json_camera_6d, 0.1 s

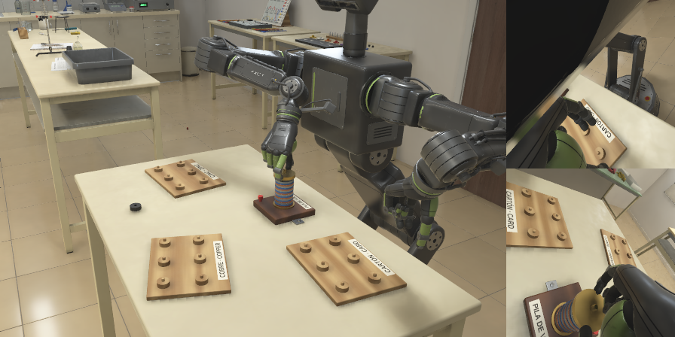R 79 21 1251, -1 91 41, -38 38 -84, 29, tips 16 17 108, 17 78 108, 6 45 63, -10 43 56, -22 42 51. L 301 119 925, -1 92 39, 13 39 -91, 55, tips 15 -12 124, 24 -81 125, 7 -82 126, -9 -40 66, -21 -39 59. Base. Camera 605, 0 -92 -39
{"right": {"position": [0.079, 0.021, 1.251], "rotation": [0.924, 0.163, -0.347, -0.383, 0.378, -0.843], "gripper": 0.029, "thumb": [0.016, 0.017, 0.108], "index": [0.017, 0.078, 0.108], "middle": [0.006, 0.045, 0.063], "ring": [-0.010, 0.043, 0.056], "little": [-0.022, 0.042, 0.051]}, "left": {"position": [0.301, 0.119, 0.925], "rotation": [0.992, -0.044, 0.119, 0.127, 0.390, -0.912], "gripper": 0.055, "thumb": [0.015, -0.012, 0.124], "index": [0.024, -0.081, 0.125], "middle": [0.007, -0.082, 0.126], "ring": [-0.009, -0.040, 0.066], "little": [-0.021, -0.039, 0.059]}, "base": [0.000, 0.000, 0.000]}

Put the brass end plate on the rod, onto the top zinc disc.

{"right": {"position": [0.079, 0.026, 1.253], "rotation": [0.923, 0.164, -0.348, -0.385, 0.378, -0.842], "gripper": 0.015, "thumb": [0.016, 0.019, 0.107], "index": [0.017, 0.077, 0.107], "middle": [0.006, 0.045, 0.063], "ring": [-0.010, 0.042, 0.056], "little": [-0.022, 0.042, 0.050]}, "left": {"position": [0.300, 0.119, 0.924], "rotation": [0.992, -0.044, 0.119, 0.127, 0.391, -0.912], "gripper": 0.055, "thumb": [0.015, -0.011, 0.124], "index": [0.023, -0.081, 0.125], "middle": [0.007, -0.083, 0.126], "ring": [-0.009, -0.040, 0.065], "little": [-0.022, -0.039, 0.060]}, "base": [0.000, 0.000, 0.000]}
